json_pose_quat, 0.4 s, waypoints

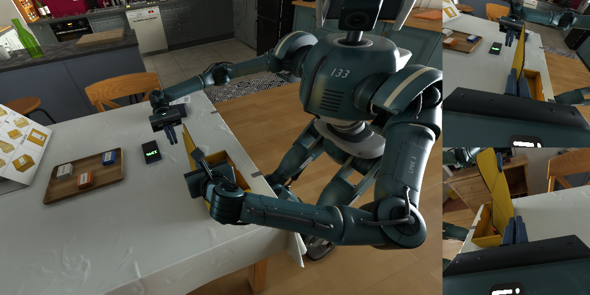R 591 -164 921, 1 94 -34, 100 -1 2, 3. L 556 45 969, -1 -94 -34, -100 2 -2, 2. Base. Camera 637 470 1392, -25 -71 -66, -91 41 -9
{"right": {"position": [0.591, -0.164, 0.921], "rotation": [0.399, -0.576, -0.581, -0.413], "gripper": 0.003}, "left": {"position": [0.556, 0.045, 0.969], "rotation": [0.404, 0.569, -0.590, 0.406], "gripper": 0.002}, "base": [0.000, 0.000, 0.000]}

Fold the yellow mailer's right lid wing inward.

{"right": {"position": [0.566, -0.156, 0.921], "gripper": 0.042}, "left": {"position": [0.555, 0.046, 0.969], "rotation": [0.406, 0.570, -0.589, 0.405], "gripper": 0.000}}
